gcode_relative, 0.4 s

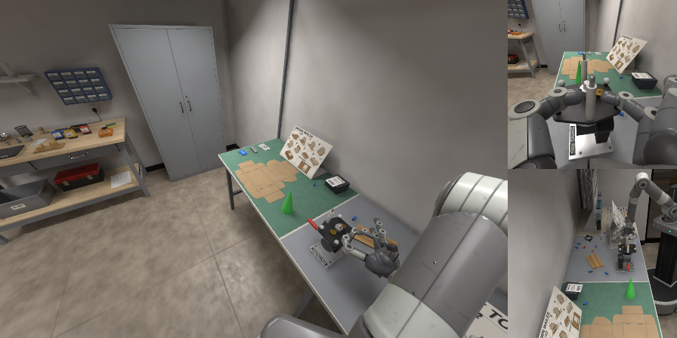R 509 -97 264, 81 58 -14, 58 -81 0, 26, tips 0 -26 157, 30 117 164, 0 23 160, -30 117 163. Base. Camera 23 181 903, 75 22 -62, 28 -96 0

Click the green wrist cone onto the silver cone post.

G91 G1 X-26.8 Y-18.7 Z14.6
M100 (index) 0.0 2.7 -0.9
M100 (ring) 0.0 1.7 -1.1
